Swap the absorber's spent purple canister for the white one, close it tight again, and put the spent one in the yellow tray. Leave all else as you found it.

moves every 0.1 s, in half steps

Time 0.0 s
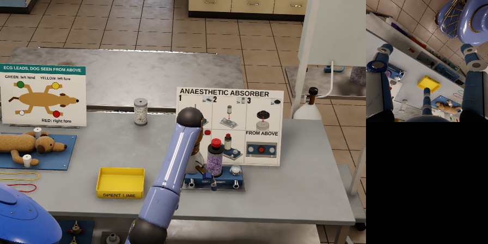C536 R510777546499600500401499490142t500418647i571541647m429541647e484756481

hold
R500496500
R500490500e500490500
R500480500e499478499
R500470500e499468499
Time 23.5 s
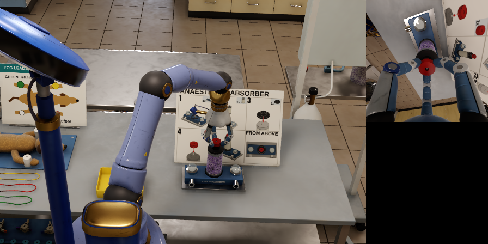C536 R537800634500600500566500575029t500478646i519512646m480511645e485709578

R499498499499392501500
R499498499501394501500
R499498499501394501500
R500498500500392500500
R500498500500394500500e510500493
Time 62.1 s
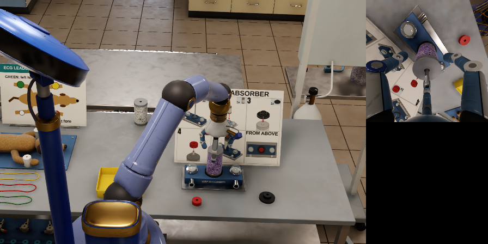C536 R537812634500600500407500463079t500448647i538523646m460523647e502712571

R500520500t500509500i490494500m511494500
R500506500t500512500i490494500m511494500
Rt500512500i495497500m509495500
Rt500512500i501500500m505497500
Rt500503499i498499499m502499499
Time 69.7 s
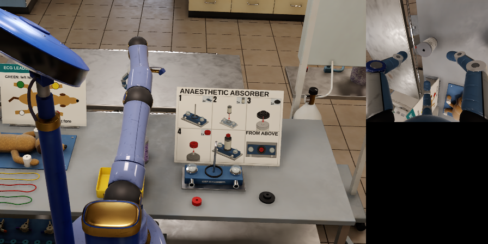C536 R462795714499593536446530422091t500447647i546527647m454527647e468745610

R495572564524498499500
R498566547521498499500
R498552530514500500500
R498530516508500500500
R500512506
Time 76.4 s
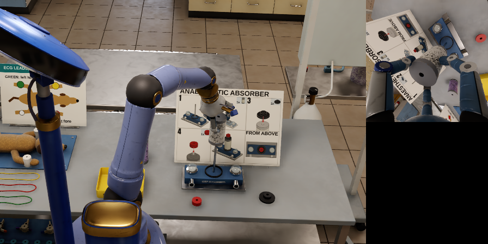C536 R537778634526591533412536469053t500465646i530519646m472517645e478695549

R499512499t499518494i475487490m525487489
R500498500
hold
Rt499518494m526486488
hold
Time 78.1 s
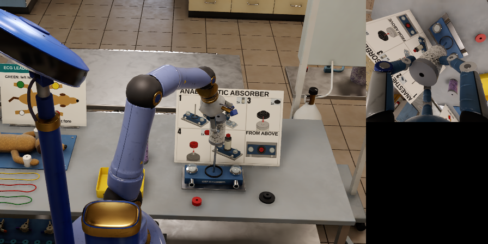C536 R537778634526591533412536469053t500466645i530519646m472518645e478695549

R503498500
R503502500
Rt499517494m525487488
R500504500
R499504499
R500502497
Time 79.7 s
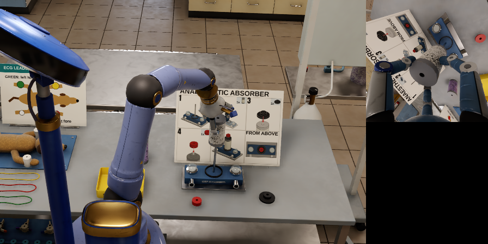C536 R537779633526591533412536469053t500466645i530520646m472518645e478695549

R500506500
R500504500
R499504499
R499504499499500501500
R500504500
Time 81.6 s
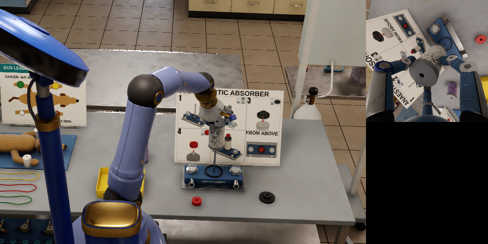C536 R537783633526591532412536469053t500466645i530520646m472517645e479695551

hold
hold
R500500500
Rt499515495i474491490
R500510500
R500534500
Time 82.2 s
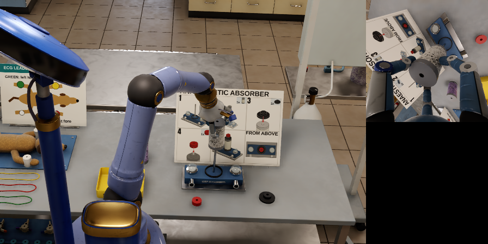C536 R537783634526591532412537469052t500466645i529519645m471516645e479695551

R500562500t499515495m525488489
R503590500497500503500t500520494i477485491m524488491
R506604506499500504500
R504604504
R504598504500500503500
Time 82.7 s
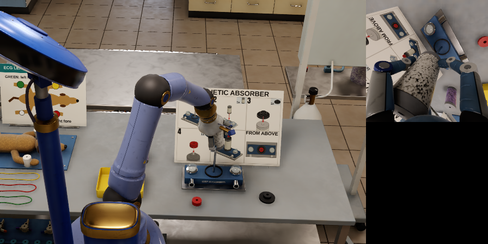C536 R537798632524591533411535469051t500466645i523519641m466513645e484698556

R501608507t500518494i482484494
R503498511499500499500i487487498m531491490
Ri492492502
R506486517499500493500
hold
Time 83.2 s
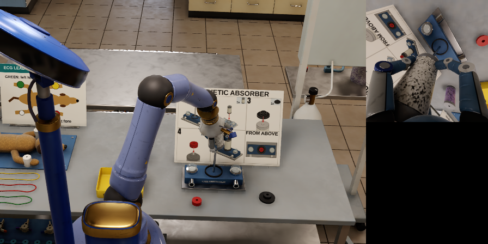C536 R537798633522592533410532469049t500466646i520516639m466516647e486698555

R501496513i488490499m530487488
hold
Rt500517494i487489498m528484487
R500502508
R501506507
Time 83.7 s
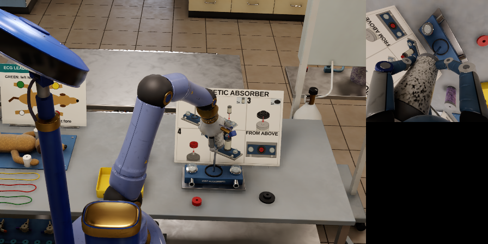C536 R537799633522592532411532469049t500466646i520516639m465515647e485698556

R500498503500500500500
R501498504501500499500
Ri486490497m528484487
hold
hold
hold
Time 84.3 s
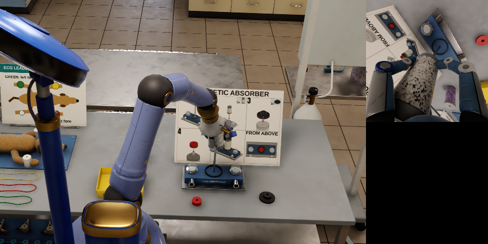C536 R537799632521592532410531469049t500466646i520515639m466516647e486698555

R504498510499498499500i485490496m527482487
R506498509497498506500
R508498506496500510500
R508496506494500511500
R507496507
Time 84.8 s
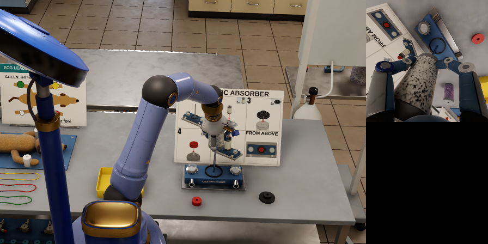C536 R538798632514595527408522467049t500466646i521515640m466516647e489700557

R506496506501500501500i484491495m527481487
hold
hold
R501494504
R499490501
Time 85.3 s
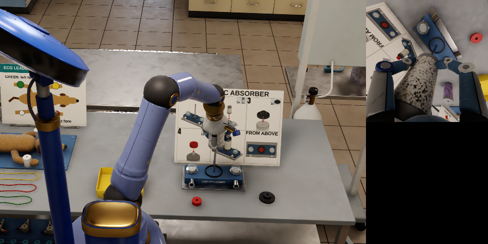C536 R538798632513596527408521467049t500467646i520516640m465516647e490700557

R499478501
R501468501t501516495i483491495m527481487
R501464501
R497462500
R480462489500498500500
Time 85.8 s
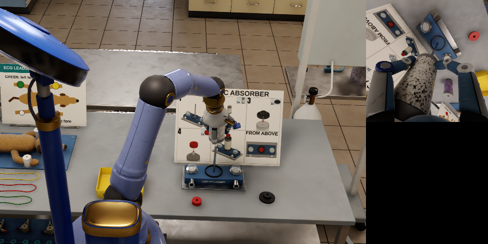C536 R537790632513595527408522467049t500466646i518515640m463513647e487698554

R458468474500496500500
R434486459501492501500
R417508450501490501500
R413528446500490500500t501517494i484491493m530483486
R415542449499490501500
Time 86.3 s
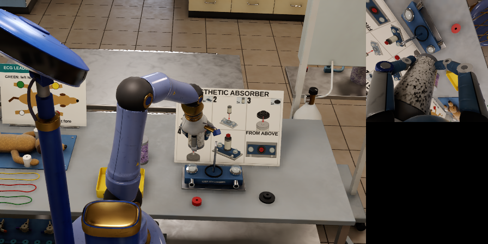C536 R516792620511595529411523460049t500466646i518515640m463513647e473693543

R423556453500490503500
R428568456500490503500t501517494m529484487
R437578461500490503500
R449586469499490501500
R463594477499490501500
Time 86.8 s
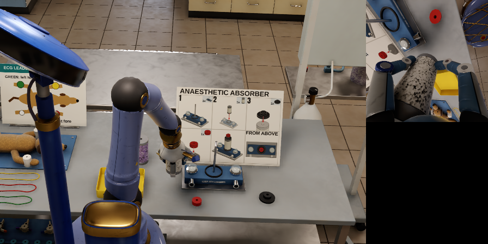C536 R499814609507595530415522452049t500466646i518515640m463513647e470692542

R476598484500490503500i484490493m530485487
R486588491500492503500
R494574497500494500500
R500560500
R500546500e534530545
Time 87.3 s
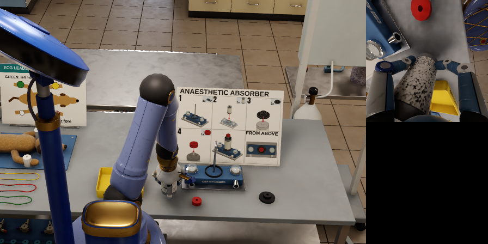C536 R497835608505595530418521447049t500466646i518515640m463513647e487699559

R500526500e515516527
Re503504509
hold
Rt501517495i484489492m531485487
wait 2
R500500500499500501500
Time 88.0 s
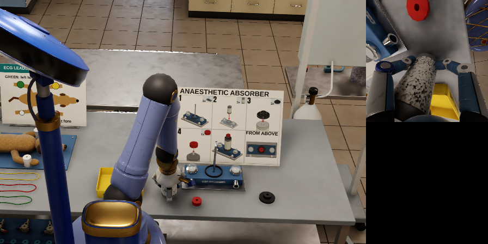C536 R497838608505595530418521447049t500465646i518515640m463513647e489701562

R501504501496500504500
R501508501496500504500
R501510501
R499510501
R499508499i483489491
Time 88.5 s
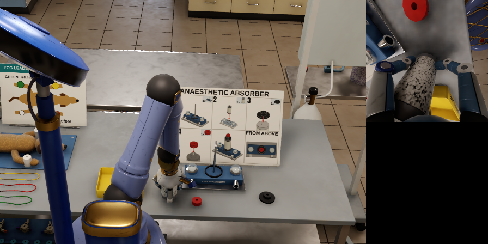C536 R497840608503596528417518447049t500465646i518515640m463513647e491703565

R500508500
R500510500e501508513
R500506500e499506510
R500498500e501500499
Rt501517495m531487487
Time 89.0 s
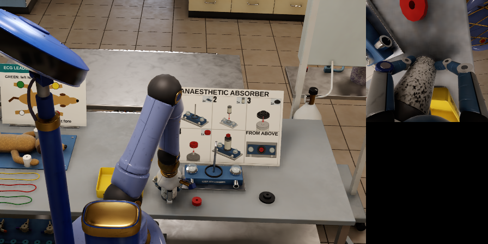C536 R497842608503596528417518447049t500465646i518515640m463513647e492704566

R500498500
hold
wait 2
Rt500510497i490493495m520491493
R499498501t500502500i498499500m503498500
R499496504t500499500i500500501m499500500
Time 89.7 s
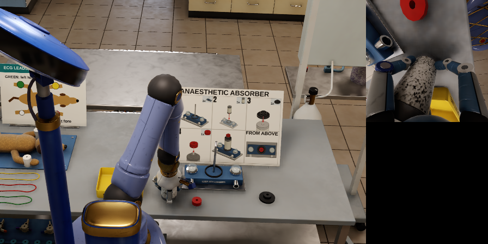C536 R497841608503596528417518447050t500465646i518515640m462513647e492704566

R497492506t500498500i501501501m499501500
R497488506i502501500m499501499
R497484506t500498499i503501500m498501499
R497472506496498501500t500493500i512505503m496505499
R499460504490498501500t500487500i523509505m493509500e470480470
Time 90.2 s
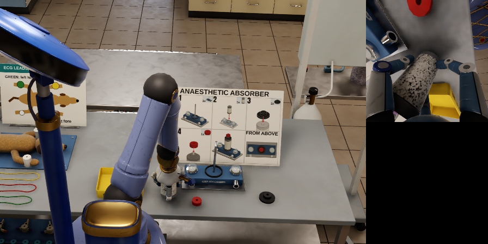C536 R496837610502596527417517446058t500461646i523518641m459516647e488702563

R500452506482498501500i527510505m496508500e468480473
R500452506476498501500t500493500i525509503m499506500e470486484
R500460506475498503500t500498500i518507501e479492496
R500466506476498504500i511504500
R500474506482498501500i499499500
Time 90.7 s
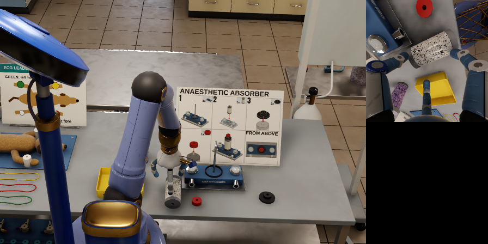C536 R496825611500600507418504443092t500450647i554530647m456524647e481698560

R500484503487500501500i491496500
R500494500493500501500i489496500
R500498500i492497500
hold
Ri498499500
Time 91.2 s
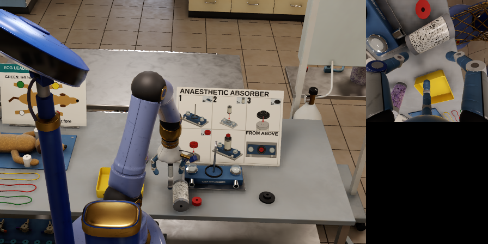C536 R496823611500600501418500442085t500450647i544525647m457524647e481699560

hold
hold
hold
hold
hold
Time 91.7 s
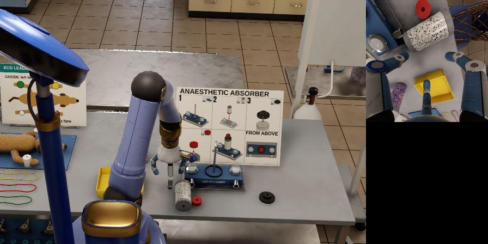C536 R496823611500600501418500442084t500450647i544525647m457524647e481699560

hold
R500500500
R500500500500502500500t500498500i501501500m498502500
R503498494500516500500t500494500i505503500m495504500
R506494486500538500500
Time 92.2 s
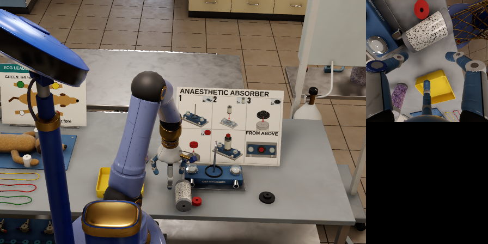C536 R496823611500600501415500447088t500448647i545526647m455526647e481698560

R509494480500562500500
R509494480499584501500
R509496480499594501500
R510498479497596500500
R511498480499596499500
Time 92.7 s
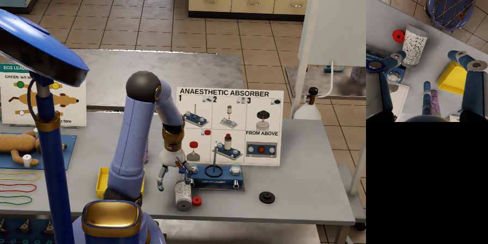C536 R498822605499600500402499522096t500444647i548528647m452528647e477697557

R511498480500596500500
R511500480500594500500
R514500480499594501500
R516500482499596501500
R516500485499594499500
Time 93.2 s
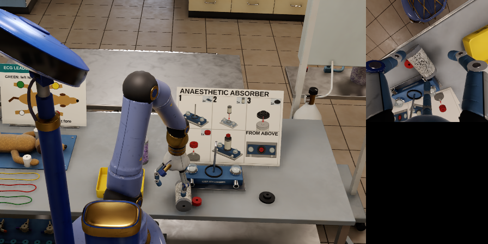C536 R502822600499600501459499591096t500444647i548528647m452528647e475696556

R518500487499596499500
R520500492500596500500
R521500499500596500500
R520502506500594500500
R520502511500596500500
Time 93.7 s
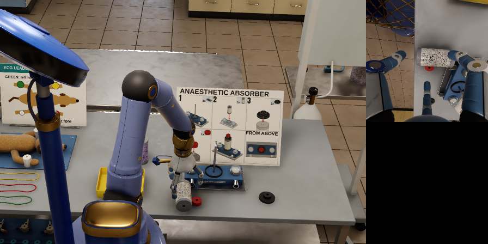C536 R507822598500600500549500587096t500444647i548528647m452528647e475697558

R518502516500596500500
R515500516500594500500
R514500517500594500500
R513502518500580500500
R511502520499558499500
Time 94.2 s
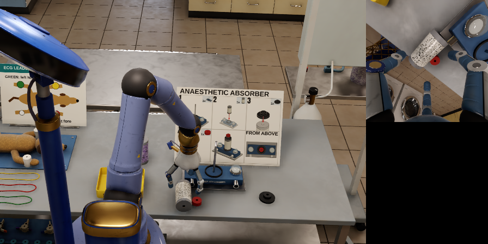C536 R511823603499600500598501518096t500444647i548528647m452528647e474699565

R507500513501532499500
R503500503501510499500
hold
hold
R499520501
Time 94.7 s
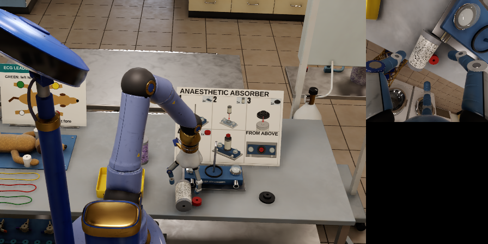C536 R512823605500600500600500504096t500444647i548528647m452528647e473700567

R497540500
R497550500
R499548499
R501538499500500500500
R500528500
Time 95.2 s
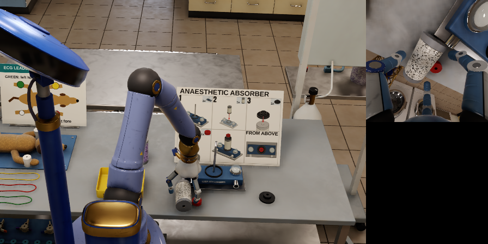C536 R512835605500600500600500504096t500444647i548528647m452528647e477705575

R500524500
R500520500
R500512500
hold
hold
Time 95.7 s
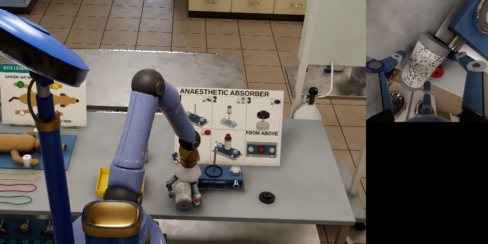C536 R512839605500600500600500504095t500444647i547529647m452528647e479707578

Ri502499500
Rt500504500i498497500m502499500
Rt500509500i493495500m506496500
Rt500512500i490493500m510494500
Rt500511500i490494500m510494500
Rt500511500i490494500m510494500
Rt500499500i490493500m510494500
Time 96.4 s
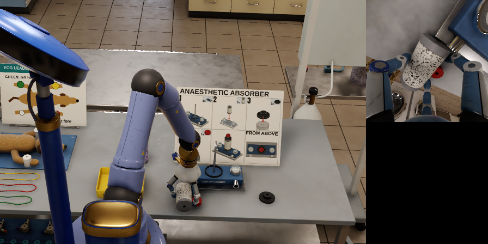C536 R512839605500600500600500504074t500455647i538523647m461523647e479707578

Ri490493500m499500500
Ri490492499
Rt500515497i492494497m511492496
Rt500527493i482487492m527484490
Rt500535489i473482486m535479484
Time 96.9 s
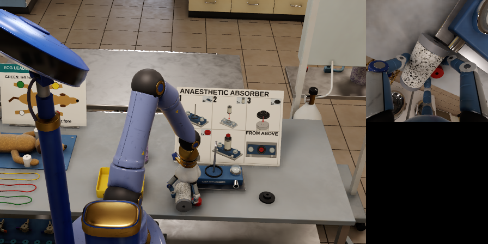C536 R512839605500600500600500504063t500455646i529521646m469521645e479707578

Ri474479486m526480488
Rt500535489i479478488m518478490
Rt500533490i486478490m511478492
Ri487477490m510476492
Ri488476491m510476492
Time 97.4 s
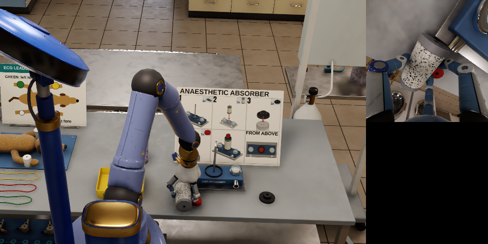C536 R512839605500600500600500504052t500455646i520519643m480519643e479707578

hold
Ri490476491m509476492
R500496500
Ri491476491m507475492
Ri492476491m506475492
Ri480482488m520482488
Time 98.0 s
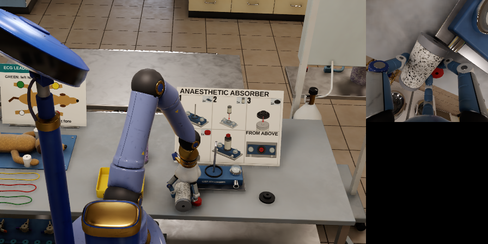C536 R512839605500600500600500504052t500454647i520518644m479518644e479707578

hold
R500484500
R497460500
R494438500i485480489m514481490
R490424501
